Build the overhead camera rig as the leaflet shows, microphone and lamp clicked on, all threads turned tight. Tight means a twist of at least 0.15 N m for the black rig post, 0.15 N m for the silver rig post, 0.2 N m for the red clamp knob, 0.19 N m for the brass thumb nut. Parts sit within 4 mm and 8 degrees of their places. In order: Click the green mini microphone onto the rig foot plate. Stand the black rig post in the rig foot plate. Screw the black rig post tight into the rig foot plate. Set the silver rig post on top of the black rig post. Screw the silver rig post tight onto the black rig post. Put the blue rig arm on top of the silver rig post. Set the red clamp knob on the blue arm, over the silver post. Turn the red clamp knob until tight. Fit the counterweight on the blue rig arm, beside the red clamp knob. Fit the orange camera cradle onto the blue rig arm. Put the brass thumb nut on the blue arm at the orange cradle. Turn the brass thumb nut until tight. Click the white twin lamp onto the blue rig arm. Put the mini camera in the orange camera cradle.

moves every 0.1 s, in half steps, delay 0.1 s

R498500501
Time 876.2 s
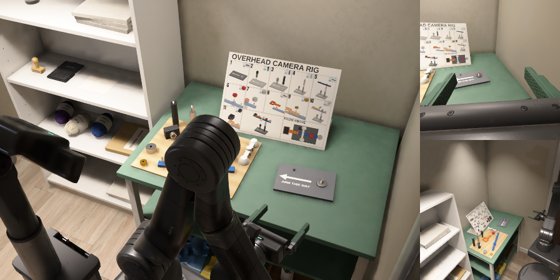C542 R538727423563507578578487438110e489629381

R493500509498498501500
R487502517497496502500
R473504533493494504500
R460508550490490506500
R447512567487484505500
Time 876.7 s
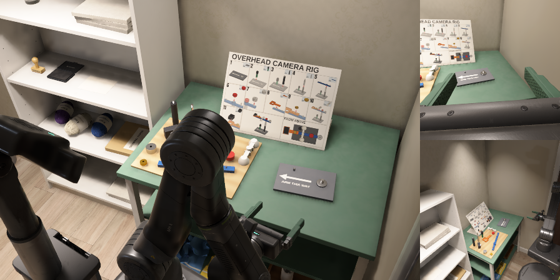C542 R533728430559513580581487443110e486627386

R437514577484480508473
R431514583483480510500
R428514585483480510460
R429516584483480510500
R429514584480480510500
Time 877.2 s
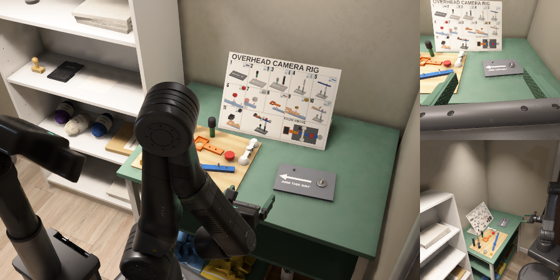C542 R515732452542530586591487460084e471622399

R428514583480478510500
R428514583483478510500
R431514583483480510500
R431514583483480510500
R428514583481478511500
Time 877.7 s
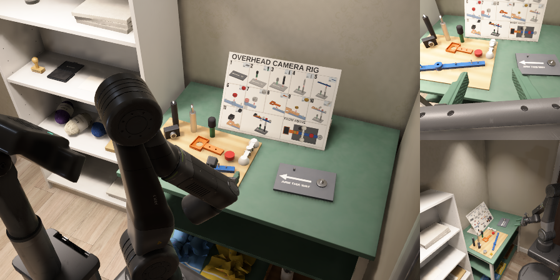C542 R496736474522547585598490480070e455621402

R428514583481478511500
R432512581483480510500
R438512575485482509500
R446510565486484508500
R455508550490486506500
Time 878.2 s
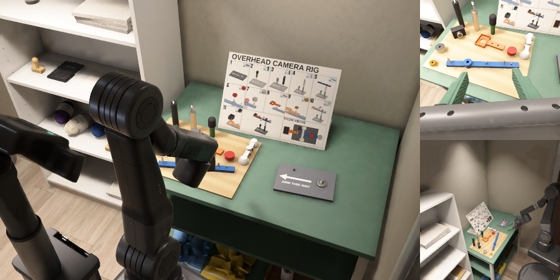C542 R480739493504560580600497497070e456621405

R471506534493490504500
R484504519495494503500
R492500510
hold
hold
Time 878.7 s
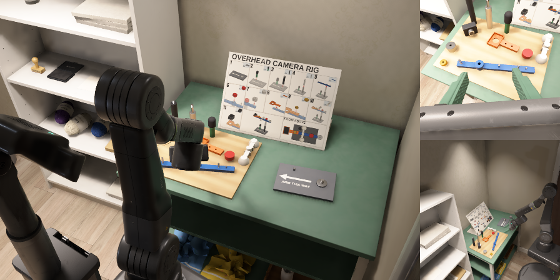C542 R474740500497565576600500504070e457621410

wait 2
R502504508
R507510519500498500500
R513518537500496500500
R517524552500494500479
R524534567500492500500
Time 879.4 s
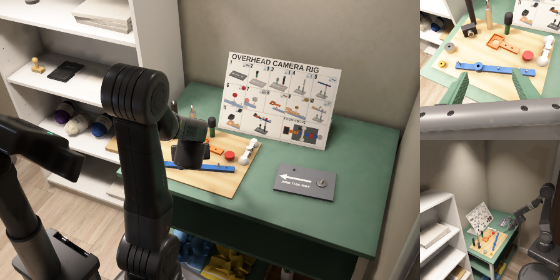C542 R476743505496564576600500506070e461623420

R526538578501492502470
R527540584501492502500
R527540584500492500500
R529540583500492500500
R527538584500492500500
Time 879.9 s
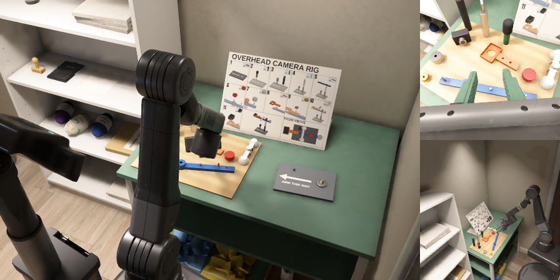C542 R483754527489565576599500513040e473633446

R527538584502492499500
R526538582502492499500
R525536576500492500500
R522532568500492500500
R519524554502494499500
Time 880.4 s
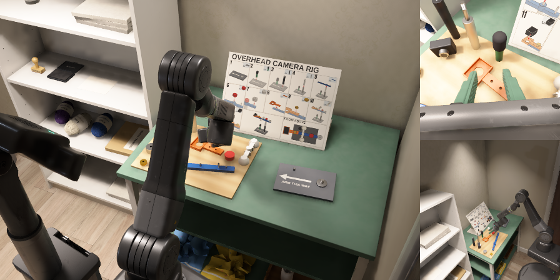C542 R490765550483565574598501521040e480646464

R515518540
R510510524500498500500
R505504513
R503500505
hold
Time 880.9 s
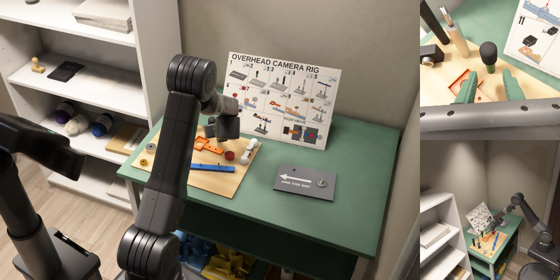C542 R493769558481565574597501524040e481651469

hold
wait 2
R498498497
R500496496
hold
hold
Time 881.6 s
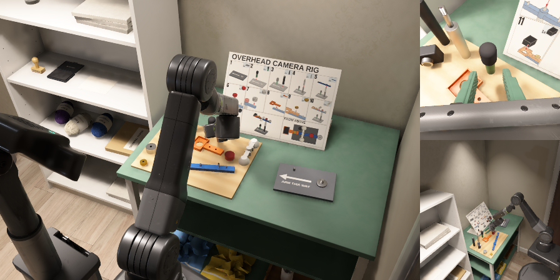C542 R493768558481565574597500524040e481651469

hold
R497510507
R494522517
R491536528502500499500
R488542535
R488540535
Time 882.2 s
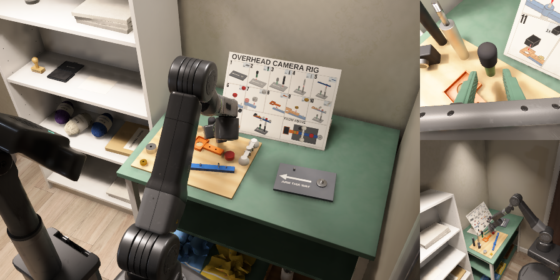C542 R492774563482564574597500524040e482657475

R491532531
R493520520
R497510511
hold
R500500500
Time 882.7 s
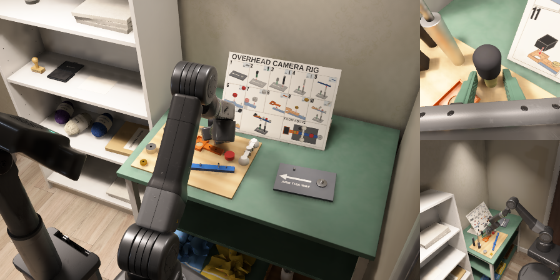C542 R490781569482564575597500524040e482662480

R499500498500500500460
hold
hold
hold
hold
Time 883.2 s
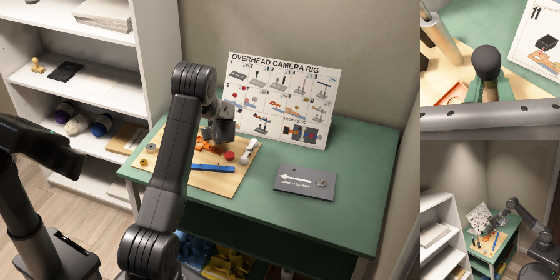C542 R490781569482564574597500524020e482662480

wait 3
R499494498
R501488497
R501476497
R504464495
R514454489500502500500
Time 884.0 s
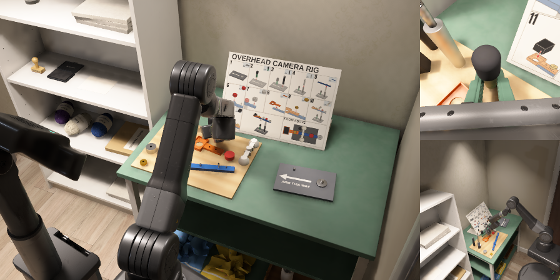C542 R490778569482564574597500524020e481661479

R528450481500504500500
R547452469500508500500
R564460459500512500500
R579470453500512500500
R587480448502514499500
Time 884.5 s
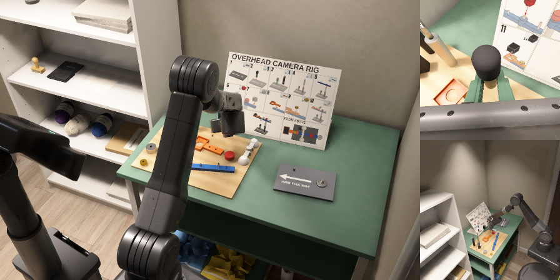C542 R505766561488564576599500516020e484651468

R590490444502514499500
R590492444500514500500
R590498444500514500500
R590500444500516500500
R590506444500516500500
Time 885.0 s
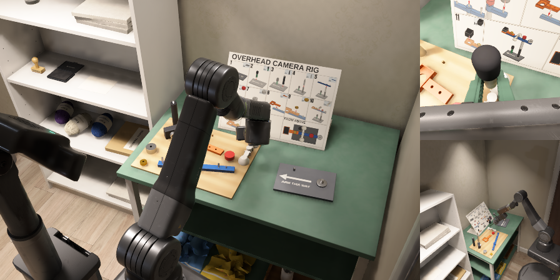C542 R529765546498564577600500503020e495649459

R590508444500514500500
R590514444500514500500
R586518446499516498500
R580522450499514498500
R573524454500512500500
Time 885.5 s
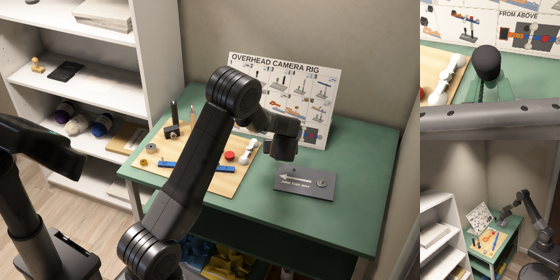C542 R553769531508564576599500489020e508652453

R559524462500510500500
R545520473500508500500
R525514483499506498500
R513506490
R504502495
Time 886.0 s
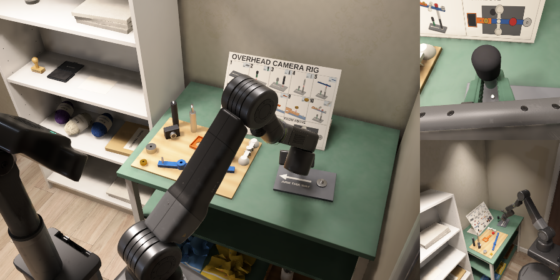C542 R564774525513564575599500483020e514656451

hold
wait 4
R496498500
hold
hold
R498498501
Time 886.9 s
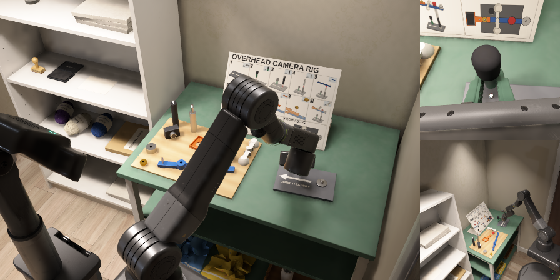C542 R564774525513564575599499483020e515657451

hold
R496498498
R497498490
R494498483501502502500
R494504478
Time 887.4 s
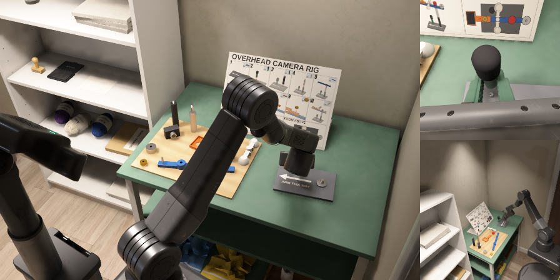C542 R563775523513564575598500483020e515656450

R494508478
R496514486
R499518494
R499518498
R497516499
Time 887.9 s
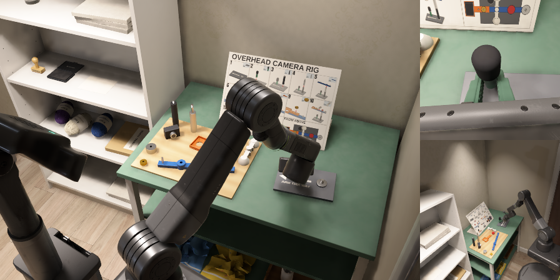C542 R563778520513564575598500482020e517658450

R498514501
R498508501
hold
hold
R497512499
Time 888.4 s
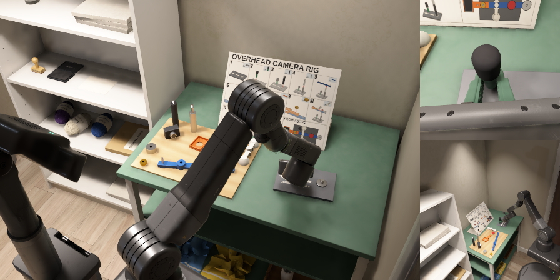C542 R563780520514564576598500482020e518659450

R497520499
R498528501
R497534502
R497536502
hold
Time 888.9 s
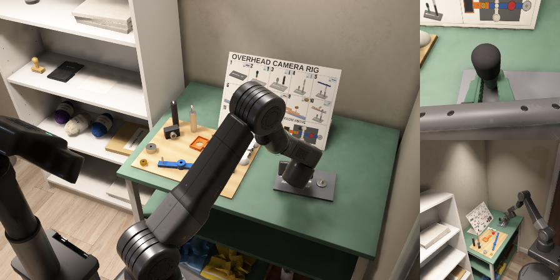C542 R563781520514562577598500483020e519660450

hold
hold
R497516502
R498500501
R497496502
hold
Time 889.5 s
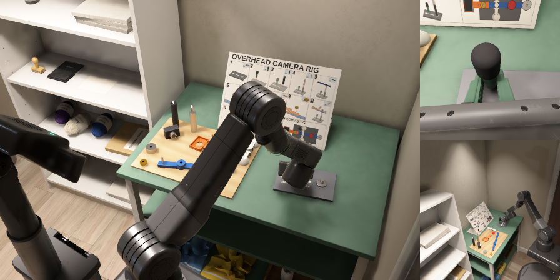C542 R563781520514563576598500482020e519660450

hold
R498494501500500500518
hold
hold
hold
R497500499
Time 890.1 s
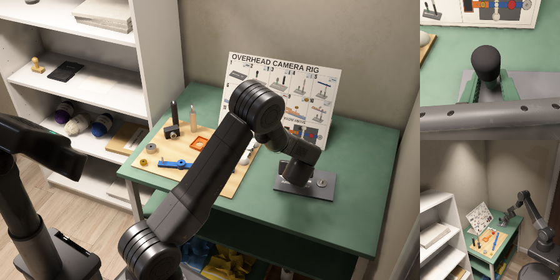C542 R563780520514564576598500482038e518659450

hold
R498496497
R497490490
R494482483
R493472476
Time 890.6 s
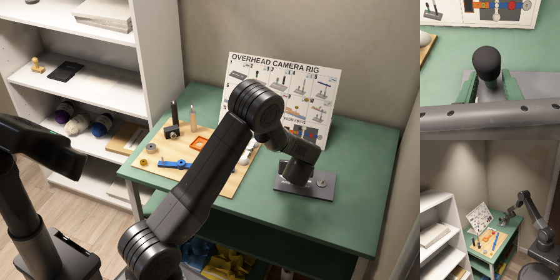C542 R562779519513564576598500482037e517657449

R493456474
R493442474
R495430480499500498500
R492424491499498498500
R488420503496492498500
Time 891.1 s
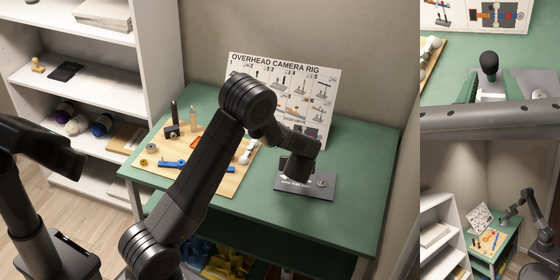C542 R561767513514564576598500482037e511649443

R478422511494486494500
R466430521492480491500
R453440531488474488500
R444450538487470487500
R437460543487468487500
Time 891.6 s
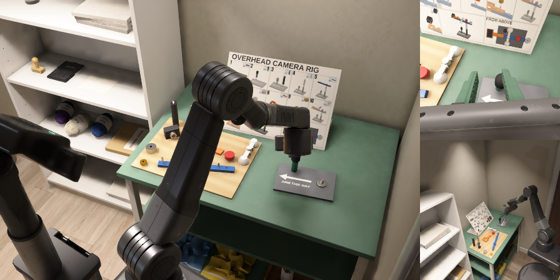C542 R554748517507568573600493497037e497638439

R432470546486468488500
R428476548486468488500
R427480549487468487500
R427484549487466487500
R427486549487466487505
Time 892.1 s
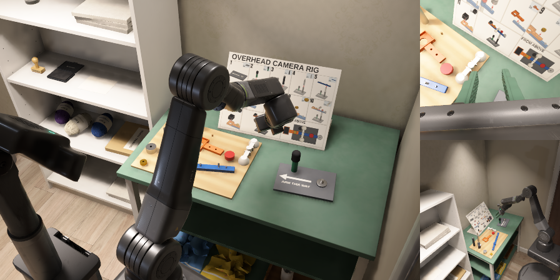C542 R534740531494578563593482532037e484635444

R427490549487468489500
R427492549487468489507
R427494549487468487500
R426492547487468487500
R427494549487468487500
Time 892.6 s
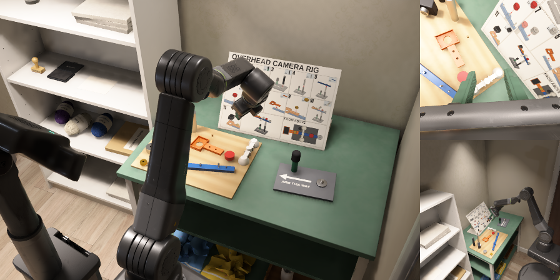C542 R515737545487586549576477561044e476637452

R428498548487468487500
R428498548487468487500
R428498548488468488500
R429500549487468489500
R431504548486466488500
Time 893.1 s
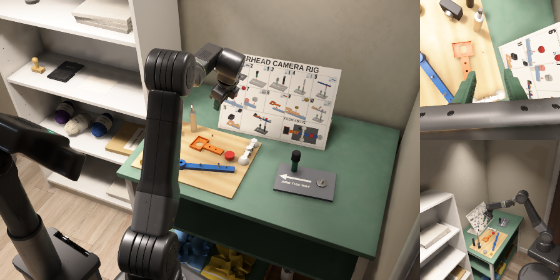C542 R495737558485593533552479583044e468643464

R431504548487466487500
R430506547487468487500
R432508546487468487500
R433512547488468488500
R434514546488468488500
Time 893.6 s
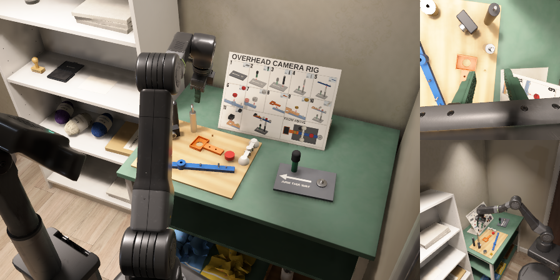C542 R477739572490598516521486597044e458655478

R437518543488468488500
R442524539488470488500
R452526533489474490500
R464526526490478492500
R477518516494484494500
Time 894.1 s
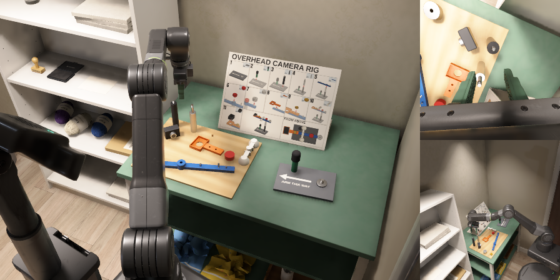C542 R461746583497600503493497600044e449672492

R485512509498490497500
R492504502499496498500
hold
hold
hold
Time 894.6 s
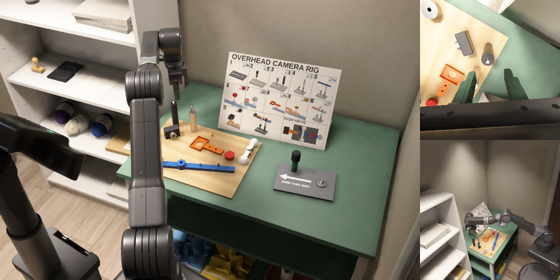C542 R458748586500600500487500599044e447676494

hold
hold
R502498496
R504498495
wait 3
R498508497
R495520496
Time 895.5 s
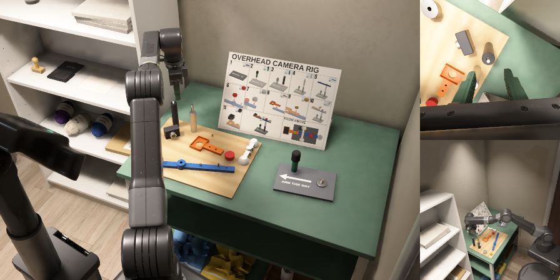C542 R458749585500600500487499599044e447676494

R491536496
R488548496499498498500
R487554494
R487552494
R492542495
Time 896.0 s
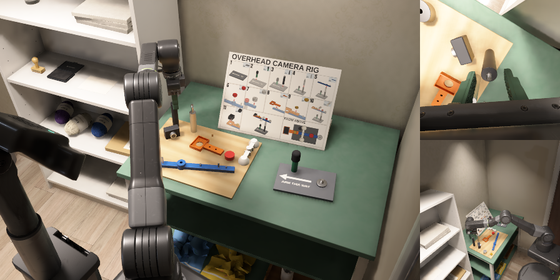C542 R455762585500600500486500599044e445679495

R495534496
R498524497
R499512498
R501502497
R501498497
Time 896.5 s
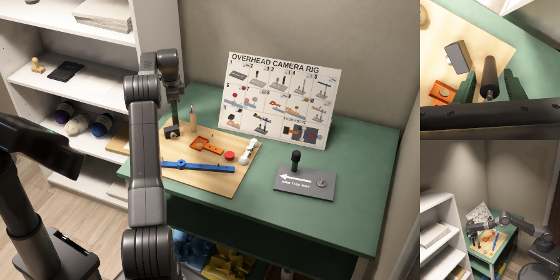C542 R455768584500600500486500599044e445681496

hold
R502498499500500500460
R501498497500500500460
R501498497500500500460
hold
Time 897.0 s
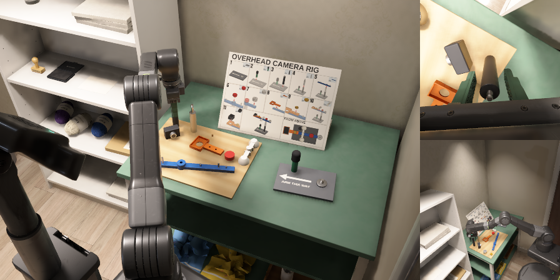C542 R455768584500600500486500599043e445681497

R501498497500500500468
hold
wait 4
R501494497
R501486497
R500472496
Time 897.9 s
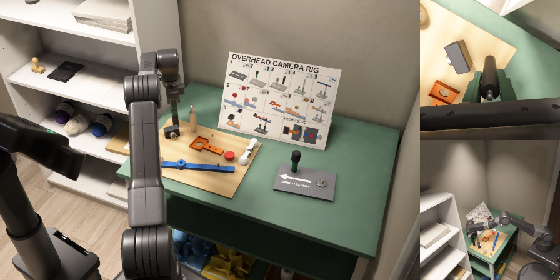C542 R455767584500600499486501599024e445681496

R502458492501496502500
R507440480501492502500
R514428468500488500500
R522422454502482499500
R533426443500478500500
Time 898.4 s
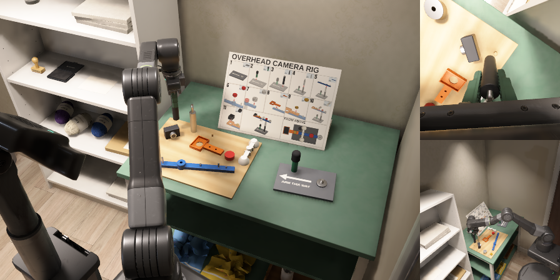C542 R457752578500600500477500597024e447668489

R547432435500476500500
R558442433499474498500
R567452432499474498500
R573460431500474500500
R577466430500476500500
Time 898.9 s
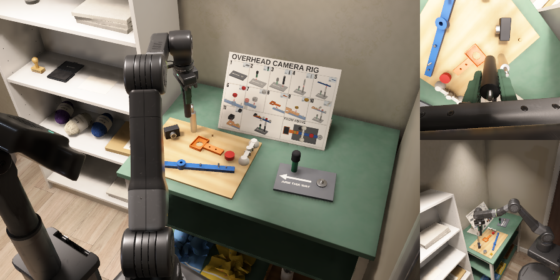C542 R471739563501600500457500590024e452653477

R580470431500476500500
R584476433497474499500
R585480435499474498500
R586484437500474500500
R587484436500474500500
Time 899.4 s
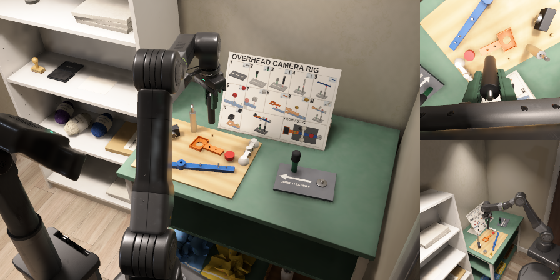C542 R496732544500600501435500576024e464641462

R590488437500476500500
R589492438499476498500
R590494439499474498500
R591498441500474500500
R592500443500474500500
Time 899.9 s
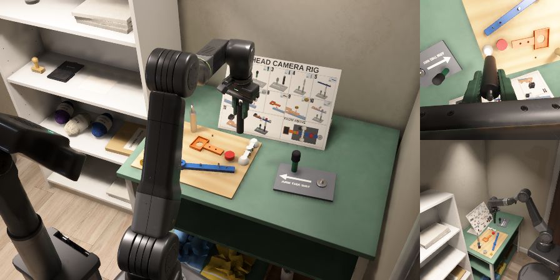C542 R518731529500600500420500560024e472638455

R592502443499474498500
R590504444499474498500
R591508446500476500500
R593512449500476500500
R594516451499474498500
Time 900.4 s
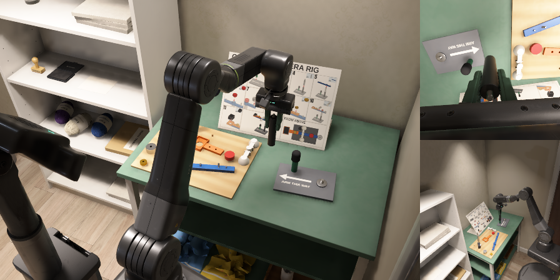C542 R543732514500600500408500539024e483639451

R593522453501474497500
R591526457502474499500
R590534463500474500500
R586542469499474498500
R579548480499476498500
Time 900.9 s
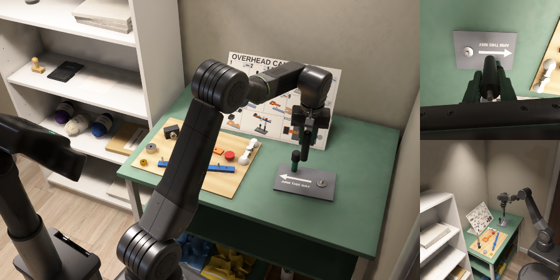C542 R570742502500600500401500513024e501647452

R568552489502478499500
R552548497502482499500
R535540500499486498500
R520526502499490498500
R510514501
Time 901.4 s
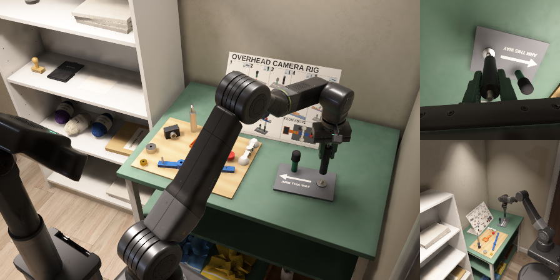C542 R583753501500600500400500498024e511656455

R503502501502498499500
hold
R497496499
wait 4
R496498500
hold
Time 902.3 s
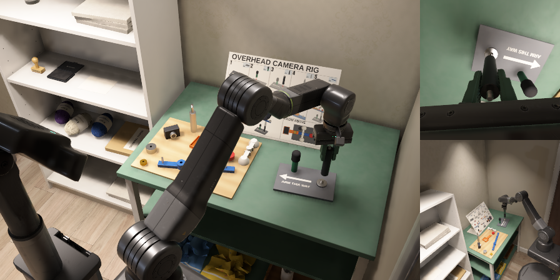C542 R584755502501600501400501497024e512658456

hold
hold
R497502499
R497508499
R497516499
R496520498498500501500
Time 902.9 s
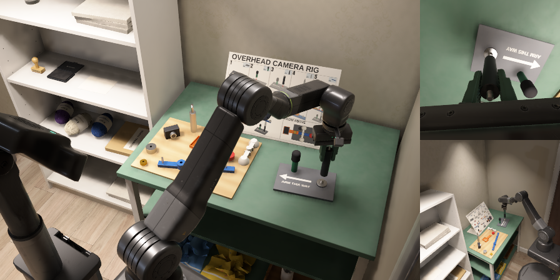C542 R584756502501600501400501497024e512659456

R496522498
R497522499
R497520499
R499516498
R499510498
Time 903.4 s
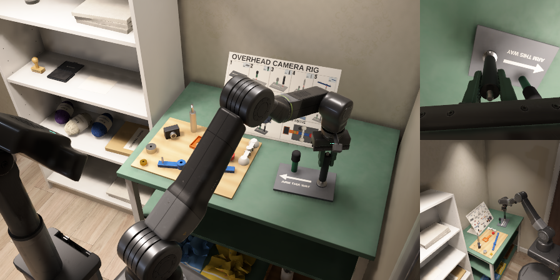C542 R583763502500600500400500497024e514661458

R497506499
R497502499
hold
hold
R498500501500542500500
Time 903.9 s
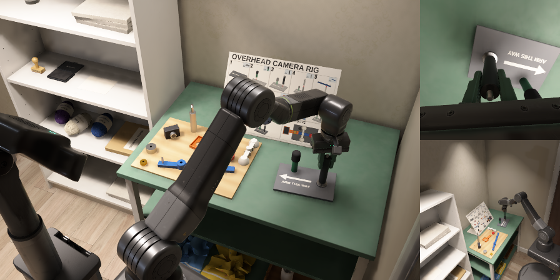C542 R584764502500600500400500497024e514661458

R498500501500584500500
R498500501500600500500
R498500501500600500500
R498500501500602500500
R498500501500602500500
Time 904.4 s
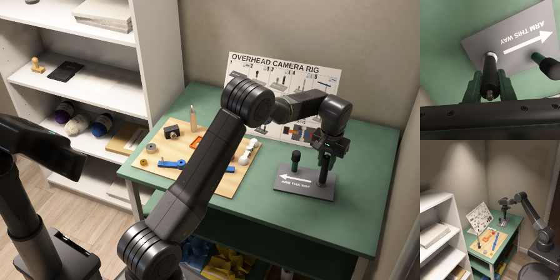C542 R584764502500600500432500573024e514662458

R498500501500602500500
R499500503499602498500
R499500503499602498500
R499500503500602500500
R499500503499600498500
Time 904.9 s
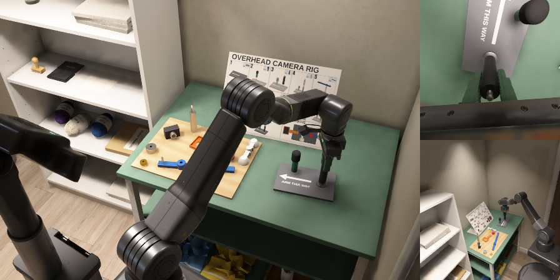C542 R584764502500600500510500600024e514662458

R499500503499600498500
R499500503500602500500
R499500503500602500500
R499500503500602500500
R499500503500602500500
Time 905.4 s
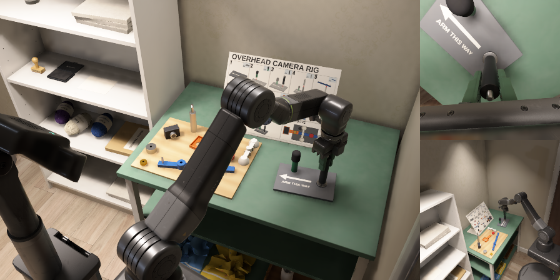C542 R584764501500600500590500543024e514662458

R499500503500602500500
R500500504500602500500
R500500504500602500500
R500500504500594500500
R500500504500560500500
